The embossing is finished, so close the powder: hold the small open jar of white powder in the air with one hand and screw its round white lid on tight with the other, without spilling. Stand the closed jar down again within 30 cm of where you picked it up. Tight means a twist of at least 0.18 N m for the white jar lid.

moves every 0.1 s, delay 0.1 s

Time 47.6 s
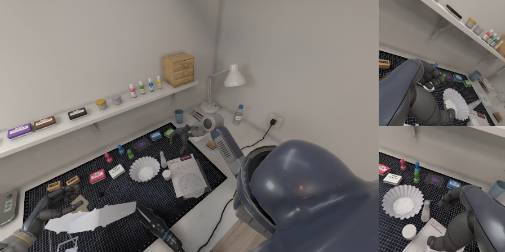C543 R488639359467591474438500579059t515510624i523583625m506583625r490540566l478539560e562629296 L400637301576528559561500421054t515488624i521419625m504419625r488418622l472416609e453630240

hold
hold
hold
hold
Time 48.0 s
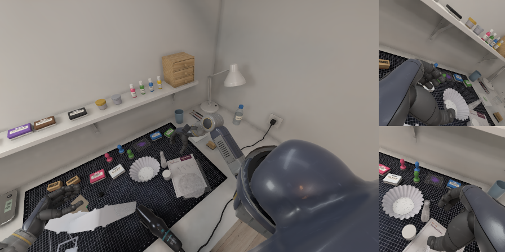C543 R488639359467591474439500579059t515510624i523583625m506583625r490540566l478539560e562629296 L400637301576528559561500421054t515488624i521419625m504419625r488418622l472416609e453630240

hold
hold
hold
hold
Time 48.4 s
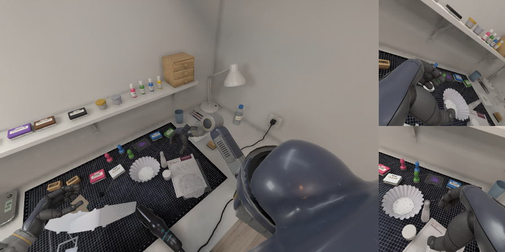C543 R488639359467591474439500579059t515510624i523583625m506583625r490540566l478539560e562629296 L400637301576528559561500421054t515488624i521419625m504419625r488418622l472416609e453630240

done
